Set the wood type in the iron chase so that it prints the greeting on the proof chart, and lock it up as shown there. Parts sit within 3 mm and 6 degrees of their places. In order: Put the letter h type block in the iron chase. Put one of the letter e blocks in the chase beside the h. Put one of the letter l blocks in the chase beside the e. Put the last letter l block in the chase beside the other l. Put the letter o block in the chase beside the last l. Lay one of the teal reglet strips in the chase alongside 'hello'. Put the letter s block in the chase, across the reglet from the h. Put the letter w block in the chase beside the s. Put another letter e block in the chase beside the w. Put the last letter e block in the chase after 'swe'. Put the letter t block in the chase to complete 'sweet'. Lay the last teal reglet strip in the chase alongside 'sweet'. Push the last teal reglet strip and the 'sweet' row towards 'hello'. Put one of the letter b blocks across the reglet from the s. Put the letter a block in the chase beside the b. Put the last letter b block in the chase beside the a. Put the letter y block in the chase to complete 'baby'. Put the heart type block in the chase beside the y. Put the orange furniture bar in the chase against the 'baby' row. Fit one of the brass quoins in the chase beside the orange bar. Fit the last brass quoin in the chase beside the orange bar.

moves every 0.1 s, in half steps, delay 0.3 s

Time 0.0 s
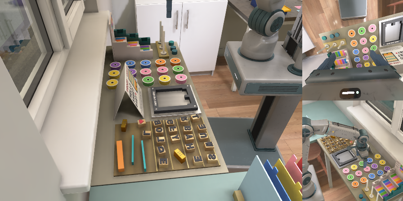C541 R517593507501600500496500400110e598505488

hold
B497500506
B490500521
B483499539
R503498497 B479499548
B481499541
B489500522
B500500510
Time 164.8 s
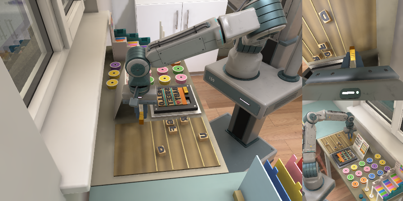C541 R494645395501600506400501504015e578556399

R585498558500494500500
R583500567500492500500
R582502576501492498500
R575502578502492499500e545456546
R568502576502494501500e539462545
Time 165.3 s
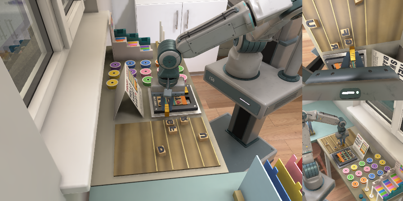C541 R517645407501600505400501497015e595542407

R554504559500494500500e529470537
R536504541e516480525
R519502522e507492512
Re503498505
R501500502
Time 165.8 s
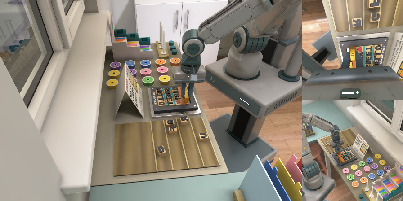C541 R534646425500600505400501490015e604533418

hold
hold
R498508499
R498516501502500499500
R499520502
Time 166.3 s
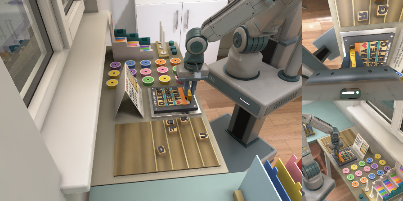C541 R536646427501600506400501490015e604532419

R500516500500500500500
R502516501
R500516500
R500514500
R500512500
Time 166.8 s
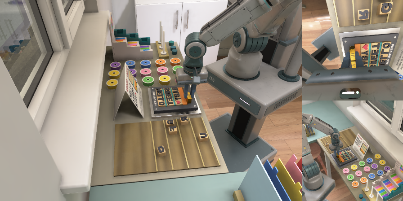C541 R536650427501600507401502490015e602534416

R500512500
R498512499
R498514499
R498514499
hold
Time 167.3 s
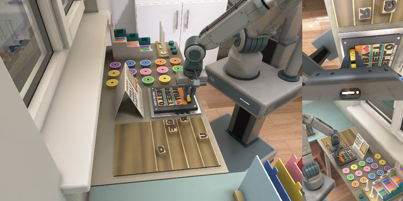C541 R536653427501600506400502490015e600535415

hold
R498510499
R498508499
R498504499
R498500499
R498498499
hold
R498496499
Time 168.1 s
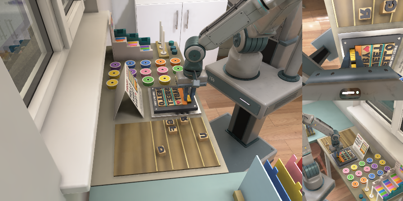C541 R536653427501600506400502490015e599535415

hold
hold
R500500500
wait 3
R500500500500500500510
R498498499500500500505
R498492499
R498486499
R496478501
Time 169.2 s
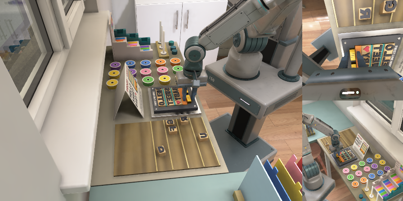C541 R536653427501600506400502490025e600535415

R489466503498500501500
R477440508496500501500
R467418513494500498540
R461416514494500498540
R461428514494500500540
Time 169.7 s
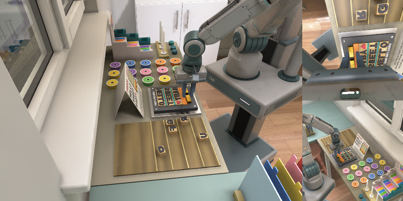C541 R534647427501600505400501490020e601533417

R472450511496500499540
R483470508498500499538
R491486502
hold
hold
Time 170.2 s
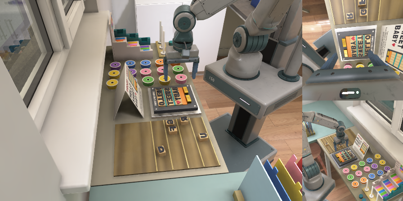C541 R525629430501600500400501490104e601527427

hold
hold
hold
hold
hold
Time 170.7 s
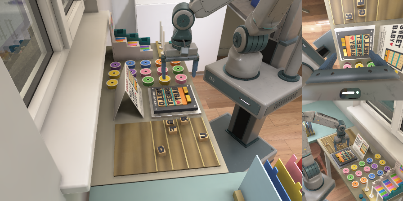C541 R525628430501600500401501490104e601527427

hold
hold
hold
hold
hold
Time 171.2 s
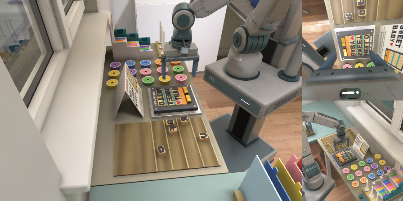C541 R525628430501600500401501490104e601527427

done
